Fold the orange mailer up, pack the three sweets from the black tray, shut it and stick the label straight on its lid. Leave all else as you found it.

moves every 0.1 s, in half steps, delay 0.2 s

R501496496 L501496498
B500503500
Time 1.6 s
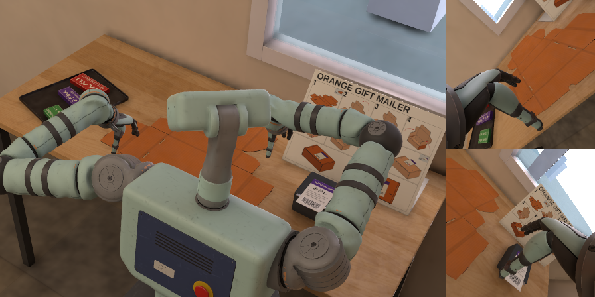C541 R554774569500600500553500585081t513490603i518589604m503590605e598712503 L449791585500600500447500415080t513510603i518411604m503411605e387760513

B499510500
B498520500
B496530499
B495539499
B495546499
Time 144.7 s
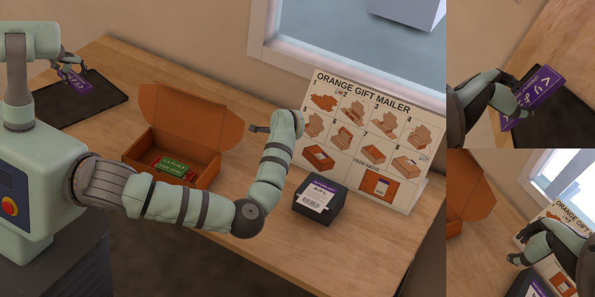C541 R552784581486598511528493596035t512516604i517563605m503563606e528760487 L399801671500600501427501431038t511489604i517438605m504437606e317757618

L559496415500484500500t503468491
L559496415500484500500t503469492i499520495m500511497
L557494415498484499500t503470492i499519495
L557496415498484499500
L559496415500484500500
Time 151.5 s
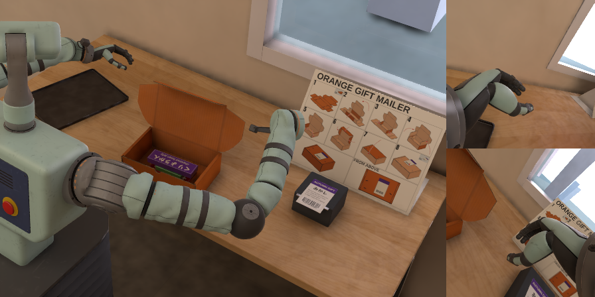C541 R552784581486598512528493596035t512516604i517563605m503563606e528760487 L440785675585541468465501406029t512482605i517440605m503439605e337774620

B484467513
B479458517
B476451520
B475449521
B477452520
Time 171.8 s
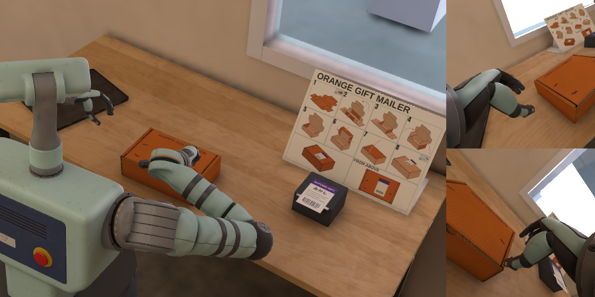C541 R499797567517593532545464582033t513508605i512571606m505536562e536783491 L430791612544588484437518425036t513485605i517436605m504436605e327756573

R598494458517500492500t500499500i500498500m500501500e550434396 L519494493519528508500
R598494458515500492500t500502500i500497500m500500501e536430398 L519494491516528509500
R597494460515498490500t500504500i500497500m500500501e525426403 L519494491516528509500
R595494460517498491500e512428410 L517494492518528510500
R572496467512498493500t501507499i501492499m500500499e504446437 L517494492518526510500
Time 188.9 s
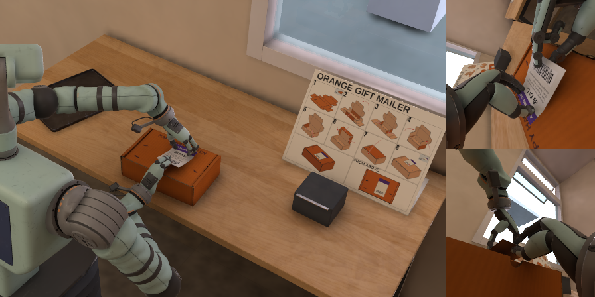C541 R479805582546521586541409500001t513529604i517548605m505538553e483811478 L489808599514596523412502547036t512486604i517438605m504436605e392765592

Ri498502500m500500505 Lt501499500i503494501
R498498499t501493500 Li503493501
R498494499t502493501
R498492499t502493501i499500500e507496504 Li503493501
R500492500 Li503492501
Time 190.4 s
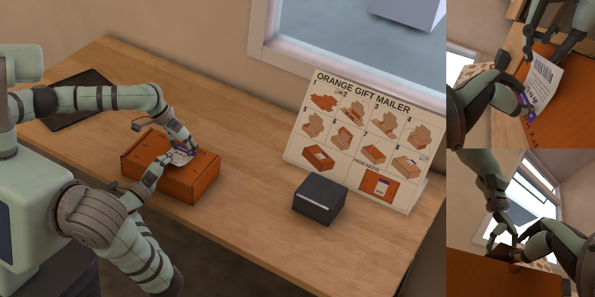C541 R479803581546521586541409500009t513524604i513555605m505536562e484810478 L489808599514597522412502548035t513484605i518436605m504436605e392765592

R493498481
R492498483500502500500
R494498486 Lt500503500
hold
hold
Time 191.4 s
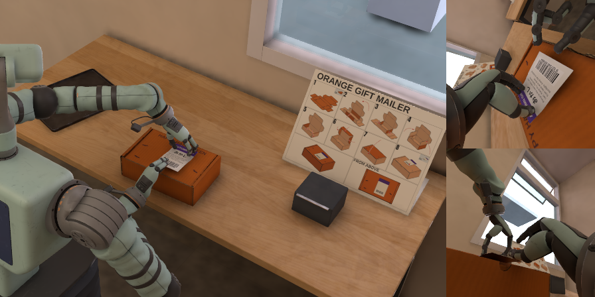C541 R476803576547521586541409500009t513524604i513555605m505536562e483811474 L489808599514597522412502548037t513486604i518436605m504436605e392765592

R542470458470494504500e560466453 L498512493t500501500i503490500
R568474474468492501500e573450459 L495512488t500499500
R578474482469490499500e576438462 L491512481
R578474482469490499500e575428464 L488510476t501497500i501499501m500501500
R577474481469490499500e575418466 L485510473t501491499i500508500m500503500
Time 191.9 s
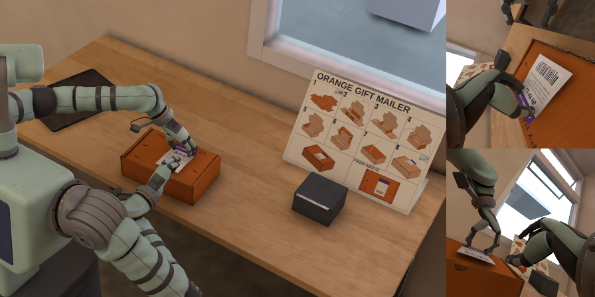C541 R486796566541544580543414526028t513512604i513567605m505536562e495804462 L488808598514597522412502548040t512487604i518432605m504436605e391765592

R574474482469490499500e570408469 L483510472t501484497i500514499m500505499
R574474484466490500500e565396471 L483510474t502484497i501515498m500505499
R575476485466492500500e558384473 L482510476t500507501i501501500m500497500
R575476485467492499500 L482508478i501496501
R563478485471492500500 L482508478i502492502
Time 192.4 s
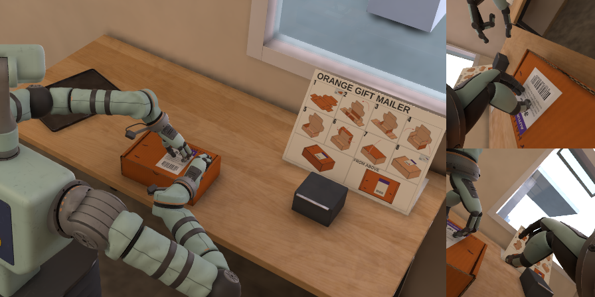C541 R508791561533567567539426555028t513511604i513568605m505536562e515780452 L485808591514597522412501548017t514472602i516442604m504441604e387766594

R532484491 L482508476t500508501i502493502
R507494496496500501500 L483508474t501505500i502494501
L483508474t500502500i503494501
L485508479t500499500
L491508487
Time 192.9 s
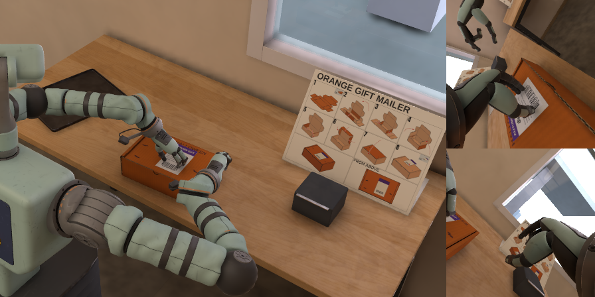C541 R518788558530577557536436568028t513512604i513568605m505536562e522759448 L481808585513597522412501548038t513487604i516436605m504436605e384767595

L493494496t500504500i504492500m500495500
L487456500t500507500i504488499m500492500
R498496499 L473426507496496499500t500507500i501492499
L442434518487488494500i498500500
L419452528482482490500
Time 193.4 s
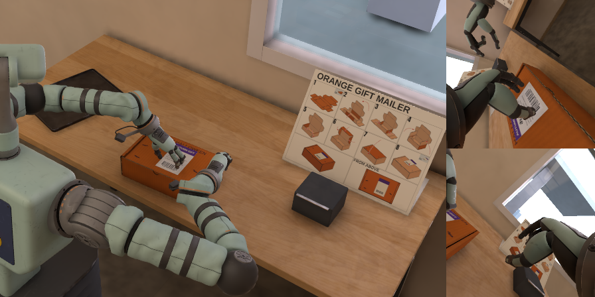C541 R519788558530577557536436568028t513512604i513568605m505536562e522759448 L479802583513597522412501547050t512491604i520425605m504430605e382766597

L407464531478480489500i498503500
L405468532478480491500
L405470532478480491500i500501500
L405470530478480489500
L405470530478480489500
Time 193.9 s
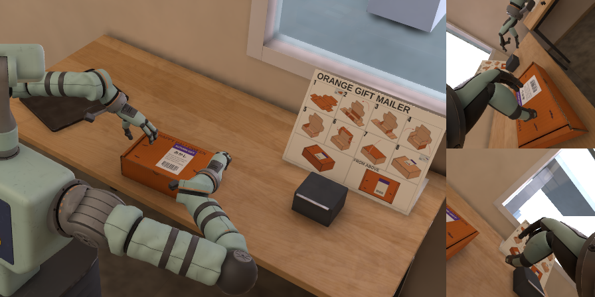C541 R518788558530577557536436568028t513511604i513568605m505536562e522759448 L457791591519598508406516530053t513493604i517428605m504428605e359763604

L419474526481484492500
L454484514488492497500
hold
hold
hold
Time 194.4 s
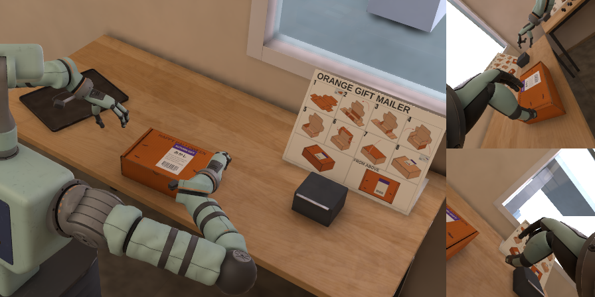C541 R518788558530577557536436568028t513512604i513568605m505536562e522759448 L439785597526597497405526514052t512493604i518428605m504428605e334760603

hold
hold
R496496499 L496498499
R496498499
hold
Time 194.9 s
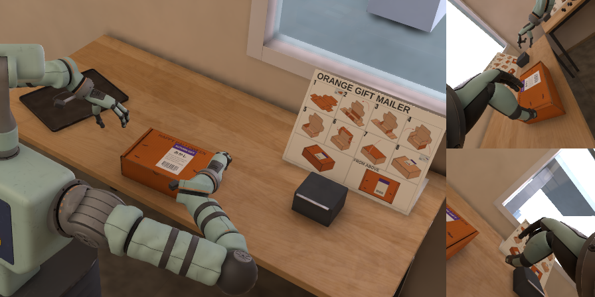C541 R518788558530577557536436568028t513511604i513568605m505536562e522759448 L439785597526597496404526514052t512493604i518428605m504428605e334760603

hold
hold
hold
hold
hold
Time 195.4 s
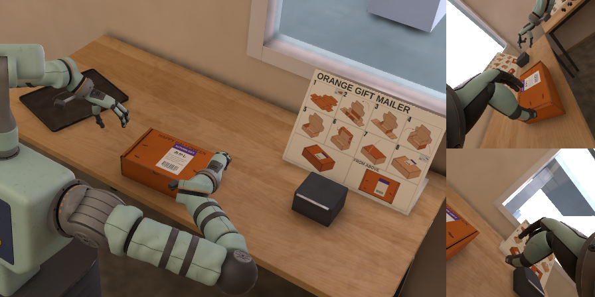C541 R518788558530577557536436568028t513511604i513568605m505536562e522759448 L439785597525597496404526514052t513493604i518428605m504428605e334760603

hold
hold
hold
hold
hold
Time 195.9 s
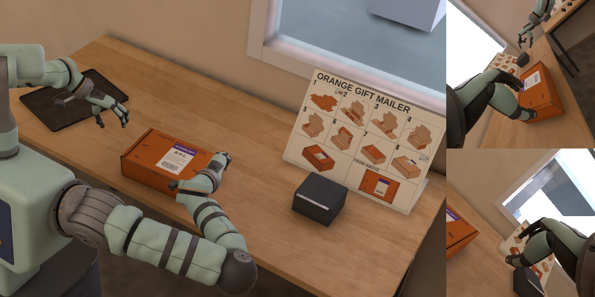C541 R518788558530577557536436568028t513512604i513568605m505536562e522759448 L439785597525597496404526514052t513493604i518428605m504428605e334760603

done
